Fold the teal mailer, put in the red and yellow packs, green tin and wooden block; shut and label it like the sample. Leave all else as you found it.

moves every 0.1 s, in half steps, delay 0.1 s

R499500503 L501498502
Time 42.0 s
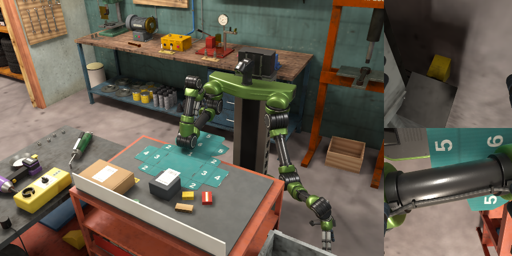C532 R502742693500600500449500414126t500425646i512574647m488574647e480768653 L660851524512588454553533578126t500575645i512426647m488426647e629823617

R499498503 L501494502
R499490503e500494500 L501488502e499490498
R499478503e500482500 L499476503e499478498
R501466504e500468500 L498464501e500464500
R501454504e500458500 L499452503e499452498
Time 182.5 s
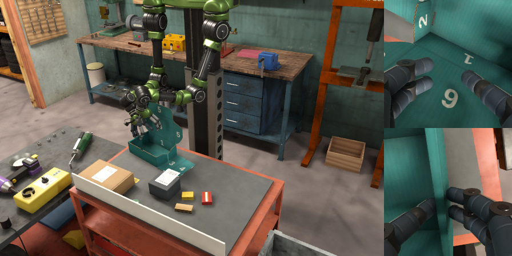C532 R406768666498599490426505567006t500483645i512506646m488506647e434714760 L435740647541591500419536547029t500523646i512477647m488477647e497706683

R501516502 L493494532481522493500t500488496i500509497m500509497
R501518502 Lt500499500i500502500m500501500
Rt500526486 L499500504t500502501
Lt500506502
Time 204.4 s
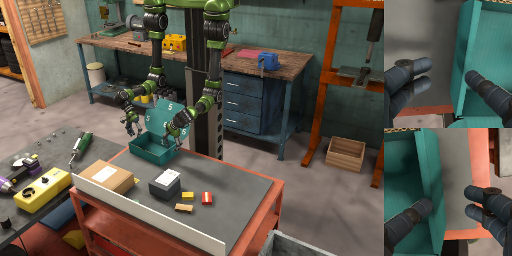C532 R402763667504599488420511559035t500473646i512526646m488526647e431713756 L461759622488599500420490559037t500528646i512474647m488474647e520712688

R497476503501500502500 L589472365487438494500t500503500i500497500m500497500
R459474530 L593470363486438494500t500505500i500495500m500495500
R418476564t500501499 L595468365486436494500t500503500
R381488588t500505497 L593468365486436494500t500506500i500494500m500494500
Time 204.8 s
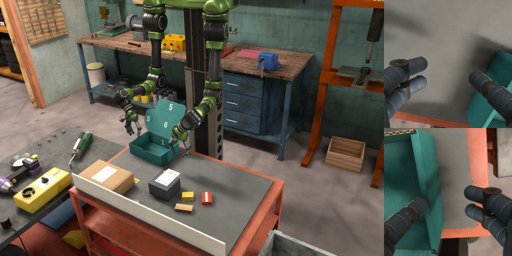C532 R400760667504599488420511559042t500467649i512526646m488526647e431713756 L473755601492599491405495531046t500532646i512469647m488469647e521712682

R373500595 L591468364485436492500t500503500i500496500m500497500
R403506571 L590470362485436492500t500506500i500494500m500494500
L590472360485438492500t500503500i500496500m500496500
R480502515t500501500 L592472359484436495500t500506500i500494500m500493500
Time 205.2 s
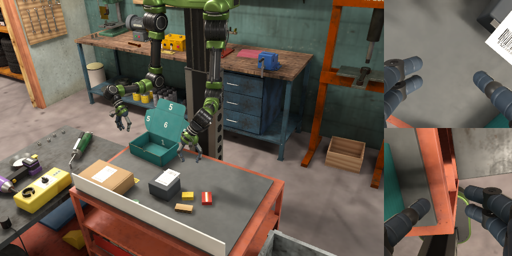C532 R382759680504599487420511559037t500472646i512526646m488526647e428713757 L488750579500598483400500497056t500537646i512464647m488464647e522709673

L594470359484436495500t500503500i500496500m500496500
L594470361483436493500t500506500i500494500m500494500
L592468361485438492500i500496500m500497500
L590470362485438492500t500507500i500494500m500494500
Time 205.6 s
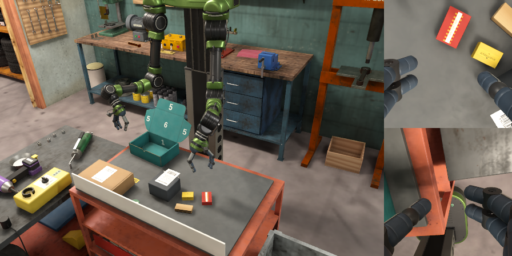C532 R380759682504599488420510559036t500473646i512526646m488526647e427713757 L503746556510597477407501463067t500542646i512458647m488458647e523704661

L584470368486440494500
L560478405488456495500
L534486447i500498500
hold
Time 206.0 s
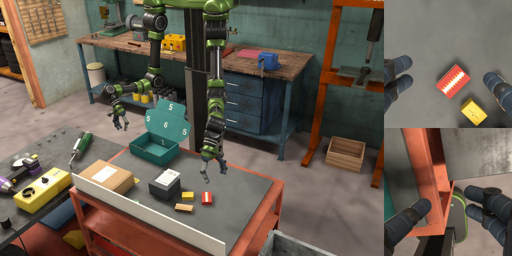C532 R380759682504599488420510559036t500473646i512526646m488526647e427713757 L517742535521595476424500435079t500549646i512453647m488453647e524695647

hold
hold
L499498503
hold
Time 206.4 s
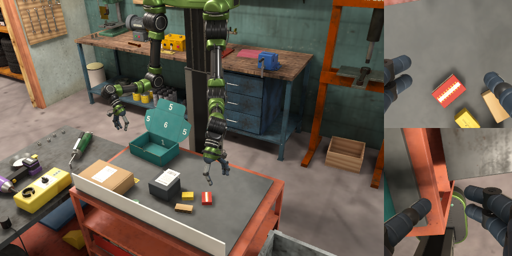C532 R380759682504599488420510559036t500473646i512526646m488526647e427713757 L518741533523594475427500432080t500549646i512452647m488452647e524694645

hold
R499500503 L501498504
R499500504
hold
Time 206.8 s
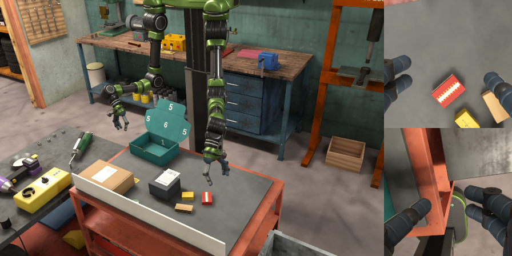C532 R380759682504599488420510559036t500473646i512526646m488526647e427713757 L518741533523594475427500432080t500549646i512452647m488452647e524694645

hold
hold
hold
B499502498
B496507491
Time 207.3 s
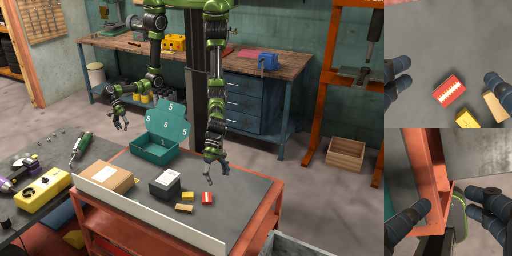C532 R380759682504599488420510559036t500473646i512526646m488526647e427713757 L518741533523594475427500432080t500549646i512452647m488452647e524694645

B492514480
R503496503500500500500 B489522469
R507496502 B485530459
B482537450
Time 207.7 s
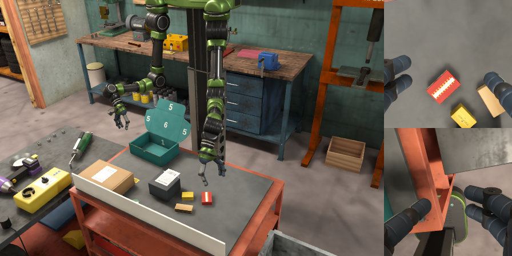C532 R381760687504599488423511563036t500473646i512526646m488526647e434713760 L512741532522594474423500436080t500549646i512452647m488452647e525694643

B479543441
B477549433
B475554427
B474557422
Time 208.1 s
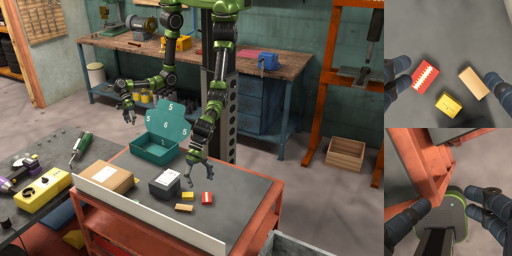C532 R392759703502599487435511575036t500473646i512526646m488526647e454713766 L496741528517594471414500449080t500549646i512452647m488452647e525694636

B473559419
B472561417
B472562416
B472561416
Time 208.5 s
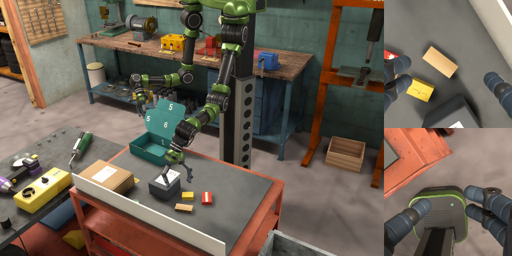C532 R410759722499599487453511588036t500473646i512526646m488526647e485713769 L471741528510594467404500470080t500549646i512452647m488452647e524694626

B473560419
B474557423
B476553428
B477548434
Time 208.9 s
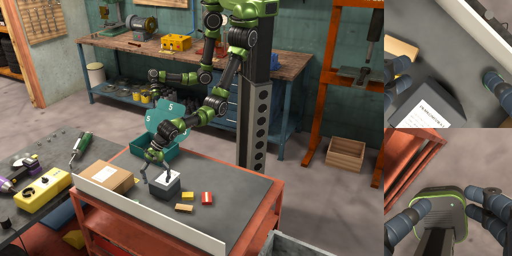C532 R432759736496599488475510596036t500473646i512526646m488526647e516713764 L446741533502594466400500493080t500549646i512452647m488452647e521694616

B479542442
B482536450
B486529459
B489522469
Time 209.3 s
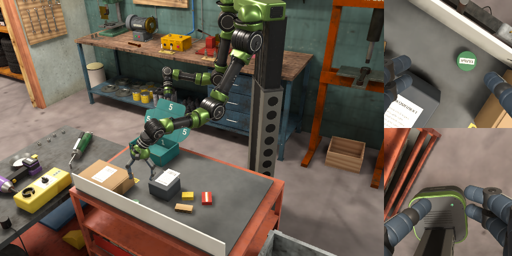C532 R450759743494599489492510599036t500473646i512526646m488526647e537713756 L429741540496594466401500511080t500549646i512452647m488452647e517694610

B493514481
B497506491
L501496504
hold
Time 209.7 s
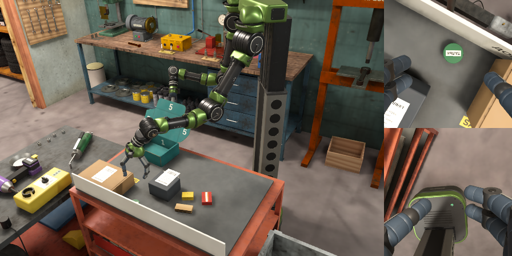C532 R456759744493599490499510599036t500473646i512526646m488526647e545713753 L422741544494594467401500517080t500549646i512452647m488452647e515694608

hold
hold
hold
hold
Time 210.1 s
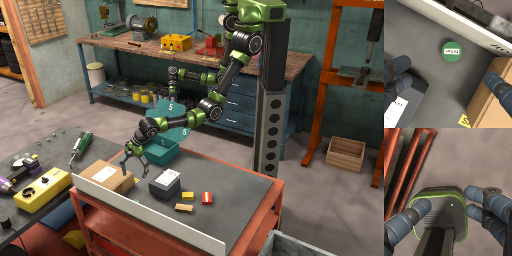C532 R456760745493599489499510599036t500473646i512526646m488526647e545713753 L422741545494594466401500517080t500549646i512452647m488452647e515694608

hold
hold
hold
hold
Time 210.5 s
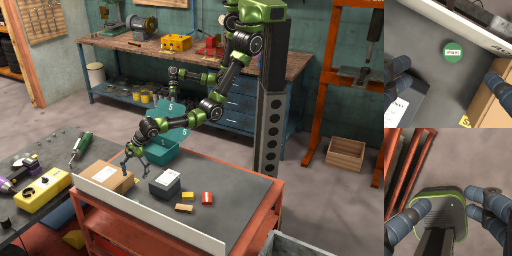C532 R456759745493599490499510599036t500473646i512526646m488526647e545713753 L422741544494594467401500517080t500549646i512452647m488452647e515694608

hold
R503498501
hold
R503502501 L503502501
R501514502e496514501 L503512501e497514499
R503534501e496532501 L503530501e497532499
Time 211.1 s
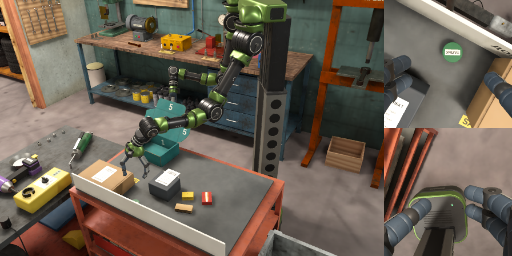C532 R456759745493599490499510599036t500473646i512526646m488526647e545713753 L422741544494594467401500517080t500549646i512452647m488452647e515694608

R503552501e498548501 L503550501e497548499
R503566501e498556501 L501564502e497554499
R501564502e498556501 L501564502e497556499
R501560502e498556501 L501560502e497556499
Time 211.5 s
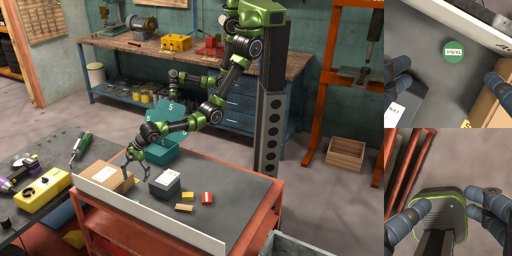C532 R456766745493599490499510599036t500473646i512526646m488526647e545719753 L422748544494594467401500517080t500549646i512452647m488452647e515700608

R501554502e496556501 L503554501e497556499
R503546501e496556501 L503544501e497556499
R502530499e496544501 L503528501e497542499
hold
